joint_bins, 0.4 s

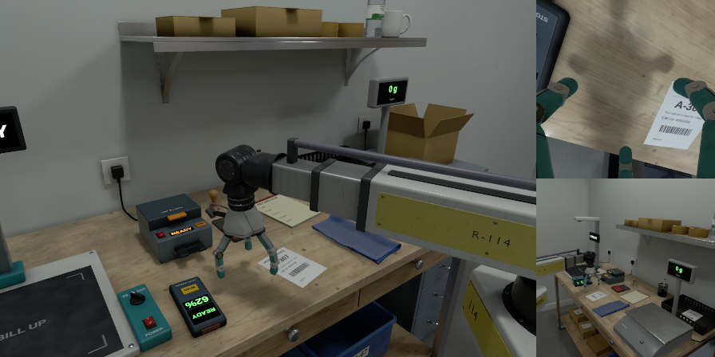R joints 23 69 69 -3 -92 115, 566 -236 58, -6 -4 -100, -74 -67 7, 120, tips 0 -68 147, 59 34 147, -59 34 147. Torso joints 683. Camera 396 460 553, 16 -92 -37, -98 -18 0

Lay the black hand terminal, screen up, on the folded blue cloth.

103 136 136 135 134 159 218 128 128 128 128 128 128 128 128 128 128
